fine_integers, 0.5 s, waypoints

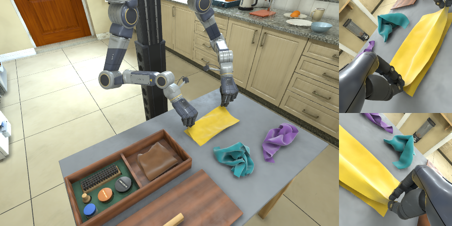R 467 -120 48, 10 3 -99, 97 23 11, 0, tips 13 34 124, 17 47 124, 7 45 62, -10 43 56, -22 42 51. L 440 118 48, 9 -6 -99, -88 47 -11, 0, tips 16 -41 125, 24 -47 124, 8 -47 125, -10 -43 56, -22 -42 51. Base. Camera 954 -519 654, -65 39 -65, 53 85 -3
46742,-11974,4788,19004,24177,1324,0,1327,3394,12435,1740,4655,12411,661,4510,6248,-1007,4318,5574,-2169,4171,5109,44039,11798,4759,-15846,26500,-1485,0,1557,-4096,12499,2412,-4665,12415,772,-4730,12523,-1000,-4256,5584,-2175,-4170,5111,0,0,0

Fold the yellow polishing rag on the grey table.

46749,-11992,4781,19009,24186,1302,0,1656,5181,11836,2043,3035,11607,661,4462,6288,-1001,4282,5571,-2128,4149,5130,44107,11919,4814,-15849,26506,-1475,41,1654,-6064,11713,2105,-3943,12075,565,-3928,12067,-1046,-4211,5629,-2111,-4094,5145,6,21,0
